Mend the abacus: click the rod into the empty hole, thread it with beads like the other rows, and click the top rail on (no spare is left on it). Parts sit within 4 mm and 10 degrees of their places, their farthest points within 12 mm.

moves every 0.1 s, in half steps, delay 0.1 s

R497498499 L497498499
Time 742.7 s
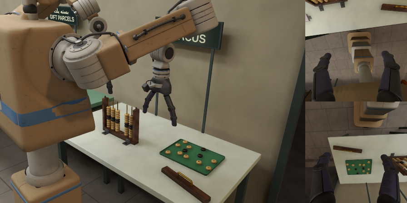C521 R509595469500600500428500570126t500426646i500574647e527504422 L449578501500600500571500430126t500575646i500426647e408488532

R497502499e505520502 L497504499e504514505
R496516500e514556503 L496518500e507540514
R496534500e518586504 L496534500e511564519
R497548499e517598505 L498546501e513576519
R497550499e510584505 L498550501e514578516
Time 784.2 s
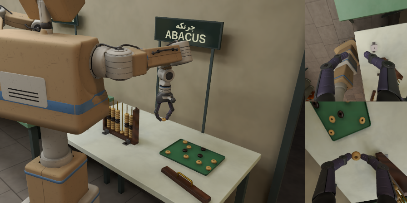C521 R515633561501600501411501454021t500481646i500518646e527541512 L360605592500600500573500569039t500528646i500472647e314519570

R415430519e455448534
R411434520e447448535
R408438521e442454534
R408448521e434460535
R401454522e426464536
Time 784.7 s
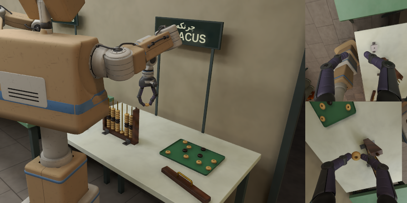C521 R492617567501600500411501454021t500481646i500518646e514528520 L360605592500600500573500569039t500528646i500472647e314519570

R398466523e420480538
R398478525e420494536
R408496521
R422508518
R448520511
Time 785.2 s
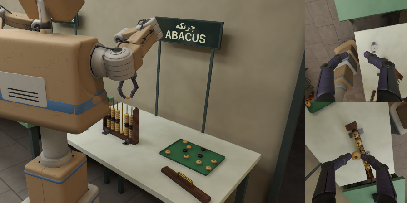C521 R467614573501600500411500454021t500481646i500518646e494526529 L360605592500600500573500569039t500528646i500472647e314519570

R475524503
R493516498
hold
hold
R500498496
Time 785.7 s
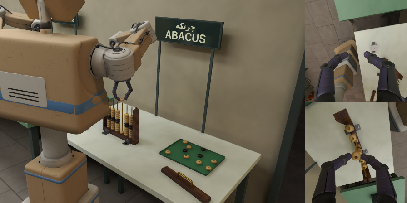C521 R464617574500600500411500454021t500481646i500518646e491529530 L360605592500600500573500569039t500528646i500472647e314519570

hold
hold
R504498494
R506500493
hold
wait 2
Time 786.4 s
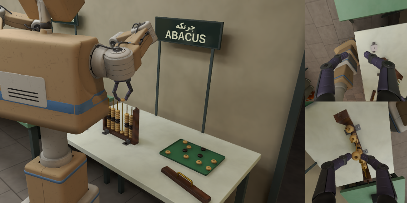C521 R465618574500600500411500454021t500481646i500518646e492529530 L360605592500600500573500569039t500528646i500472647e314519570

R502508499
R502518499
R502524499
R501528497
R501542497
R501560497
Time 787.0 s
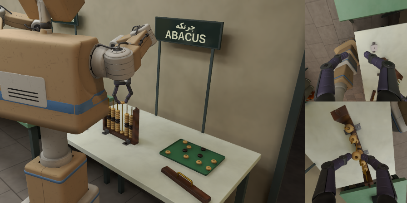C521 R465624574500600500411500454021t500481646i500519646e491534532 L360605592500600500573500569039t500528646i500472647e314519570

R501574497
R503576497
R503566497
R500546496
R500524496
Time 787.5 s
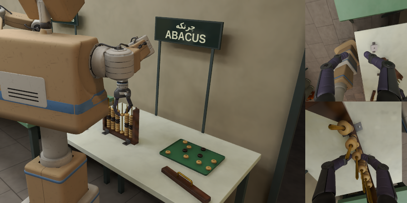C521 R465642574500600499411500454021t500481646i500519646e489546533 L360605592500600500573500569039t500528646i500472647e314519570

R501510497
R501500497
hold
hold
R502500495t500501500i500497500
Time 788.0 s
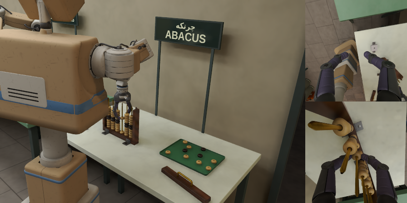C521 R465644574500600500411500454021t500481646i500519646e489547533 L360605592500600500573500569039t500528646i500472647e314519570

Rt500501500i500499500
R501500497t500498500i500502500
R501494497t500496500i500504500
R500474496t500491500i500508500
R500448496
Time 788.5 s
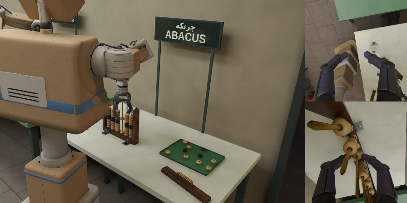C521 R465643574500600500411500454030t500477646i500523647e489546533 L360605592500600500573500569039t500528646i500472647e314519570

R501420497i500504500
R502400495e510432492
R506392493e510428488
R511400490e510436486
R527422481e525448480
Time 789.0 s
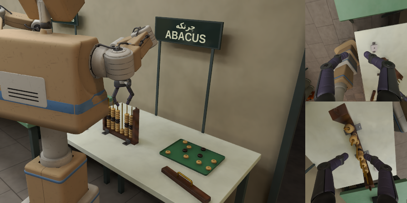C521 R466619574500600501411501454039t500472646i500527647e493530530 L360605592500600500573500569039t500528646i500472647e314519570

R546448470
R571472457
R591492447
R602506441
R599514440
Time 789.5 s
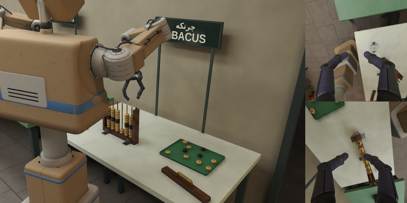C521 R484613564500600500411500454039t500472646i500527647e512525520 L360605592500600500573500569039t500528646i500472647e314519570

R599522440
R598528442e571514444
R596536443e564518442
R596542443e559526442
R592552444e552530445
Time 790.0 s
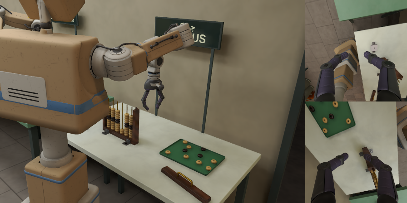C521 R509622549500600500411500454039t500472646i500527647e531529505 L360605592500600500573500569039t500528646i500472647e314519570

R588556448
R584560452
R581564453e536552453
R581566453
R580570451
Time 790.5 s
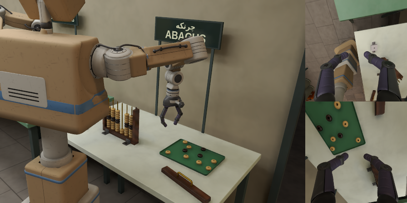C521 R531638537499600500411499454039t500472646i500527647e541540491 L360605592500600500573500569039t500528646i500472647e314519570

R575572455e515552467 Le505502502
R568576458
R555586465
R538588477
R519574489
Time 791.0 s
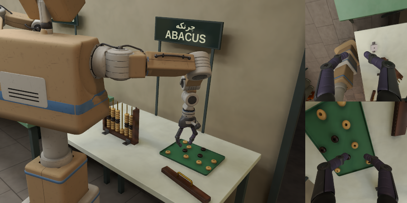C521 R548660527499600500411499454039t500472646i500527647e543553487 L360605592500600500573500569039t500528646i500472647e314519570

R505550496
R497524499
hold
hold
hold
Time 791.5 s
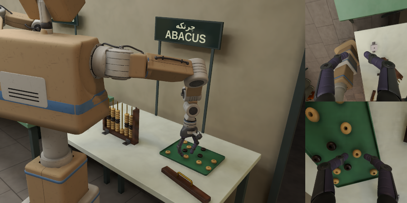C521 R549667527500600500411500454039t500472646i500527647e542558488 L360605592500600500573500569039t500528646i500472647e314519570

hold
hold
hold
R496496501
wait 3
R499508496t500505500i500494500
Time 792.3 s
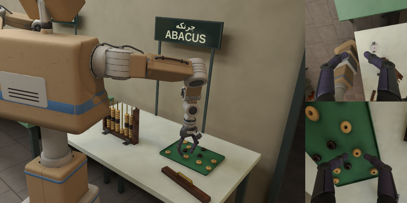C521 R548667527500600500411500454039t500472646i500527647e541558489 L360605592500600500573500569039t500528646i500472647e314519570

R498520494
R498518494t500505500i500494500
R499508496t500505500i500494500
R499502496t500505500i500494500
R497500499t500505500i500494500
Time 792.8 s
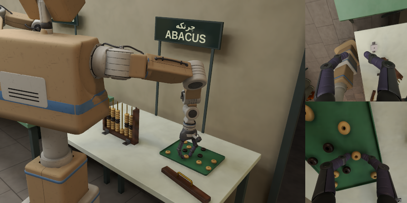C521 R548671527500600500411500454024t500479646i500520647e541560489 L360605592500600500573500569039t500528646i500472647e314519570

Rt500501500i500497499
R497496499t500502499i500494498
R497478499
R494452502t500505498i500494498
R483424506
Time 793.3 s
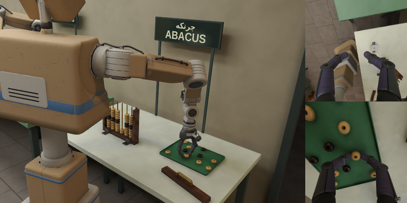C521 R548667527500600500411500454022t500479646i500518647e542558488 L360605592500600500573500569039t500528646i500472647e314519570

R467408514
R451406524
R438412534
R429418539
R424422541
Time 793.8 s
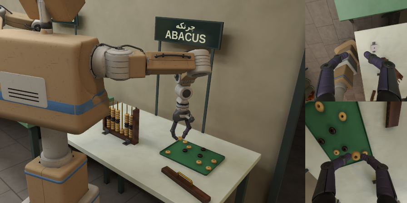C521 R535645534500600501411501454022t500480646i500518647e543546488 L360605592500600500573500569039t500528646i500472647e314519570

R423426539
R421426540
R418426543e464450558
R416430544e453442564
R416436544e448446562
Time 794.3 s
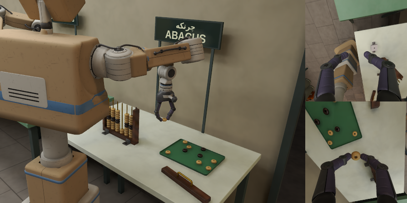C521 R515626545501600500411501454022t500480646i500518647e535535501 L360605592500600500573500569039t500528646i500472647e314519570

R412442545e444456561
R409450549e434458563
R409458549e429466561
R404466551e420476561
R404472551e419488558
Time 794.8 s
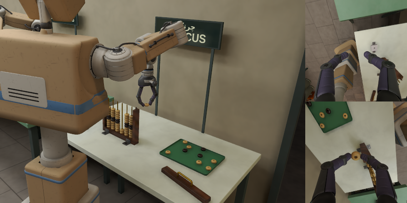C521 R492615559501600500411500454022t500480646i500518647e518525516 L360605592500600500573500569039t500528646i500472647e314519570

R404480551e414496555
R405490550e410504550
R411502548e408510545
R422512542
R447520528
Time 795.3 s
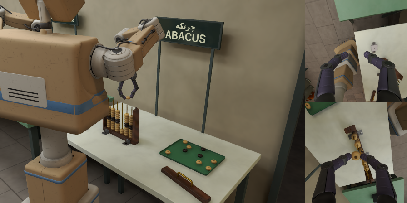C521 R468613572501600499411500454022t500480646i500518647e495526528 L360605592500600500573500569039t500528646i500472647e314519570

R471524513
R492516501
R501504497
hold
hold
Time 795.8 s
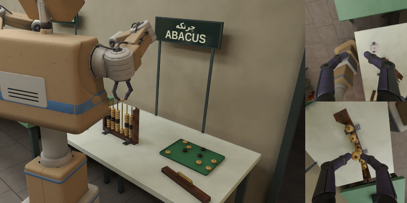C521 R464617574500600500411500454022t500480646i500518647e491529530 L360605592500600500573500569039t500528646i500472647e314519570

hold
hold
R502498495
R504498494
hold
R502498495
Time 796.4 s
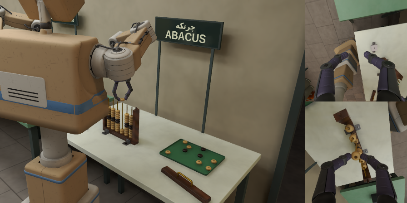C521 R464617574500600500411500454022t500480646i500518647e492529530 L360605592500600500573500569039t500528646i500472647e314519570

hold
hold
R501508497
R502520499
R501526497
R501528497
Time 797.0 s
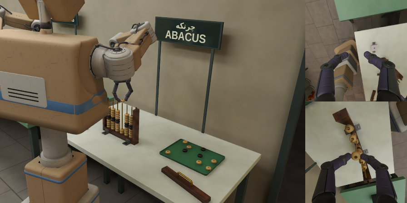C521 R464620574500600500411500454022t500480646i500518647e491531531 L360605592500600500573500569039t500528646i500472647e314519570

R502544495
R503562497
R501576497
R501580497
R500566496503498501500
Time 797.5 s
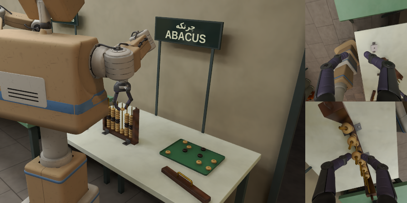C521 R464635574500600499411500454022t500480646i500519647e490542533 L360605592500600500573500569039t500528646i500472647e314519570

R502546495
R501522497
R500510496
hold
hold
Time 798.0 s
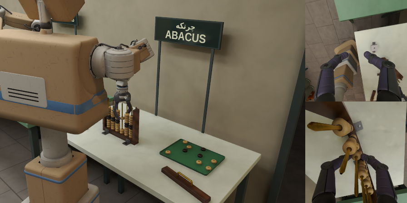C521 R464645574500600500412500453022t500480646i500519647e489547533 L360605592500600500573500569039t500528646i500472647e314519570

hold
R501498497t500502499i500497499
R501500497t500501500i500499500
Rt500498500i500502500
R503494497t500496500i500504500
R502474495t500492500i500509500
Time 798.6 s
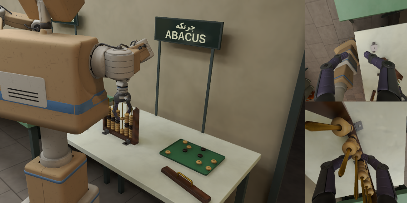C521 R464645574500600500412500453026t500478646i500521647e489547533 L360605592500600500573500569039t500528646i500472647e314519570

R500450496
R500420496t500496500i500505499
R501398497
R505392496
R511396494e503430486
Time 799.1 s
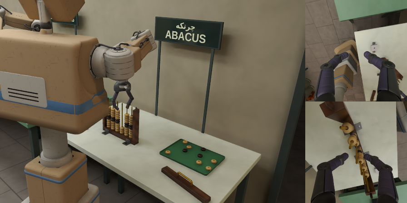C521 R465625574500600501412500453039t500472646i500528646e493534531 L360605592500600500573500569039t500528646i500472647e314519570

R524418489
R541448485498502501500
R567476479498504501500
R590496473498506501500
R606512469500510500500
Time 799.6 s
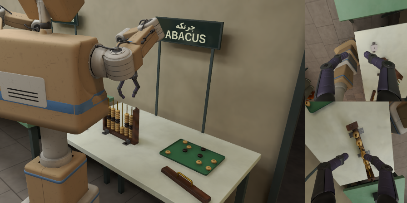C521 R478613571500600500411500455039t500472646i500528646e503525525 L360605592500600500573500569039t500528646i500472647e314519570

R610520468500510500500
R606530469499510498500
R606536469499512498500
R601544469500512500500
R601550469500512500500
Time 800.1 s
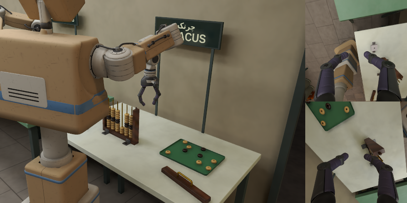C521 R508623563499600500406499465039t500472646i500528646e521530515 L360605592500600500573500569039t500528646i500472647e313519570

R600554471499510498500e537530473
R597556473499510498500e530534478
R595560473502510499500e528542479
R592560472502512499500e527550480
R592560472501512497500e516552486
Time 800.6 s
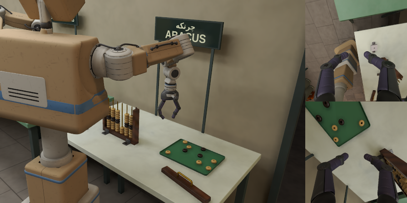C521 R530637557499600500404499473039t500472646i500528646e530540509 L360605592500600500573500569039t500528646i500472647e314519570

R594562472499512498500e508564493
R587562476502510499500
R581572476502510499500
R561580482
R544586486499504498500
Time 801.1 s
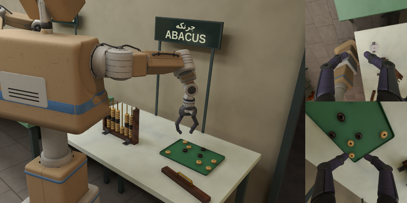C521 R552656551499600500402499482039t500472646i500528646e529557509 L360605592500600500573500569039t500528646i500472647e314519570

R523572492
R506550498e446572522
R497524499e467542510
Re485518506
R495496498502500499500
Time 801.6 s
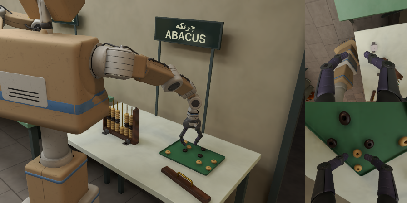C521 R555668550500600499401500483039t500472646i500528646e520571513 L360605592500600500573500569039t500528646i500472647e314519570

hold
hold
hold
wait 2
R492494495
hold
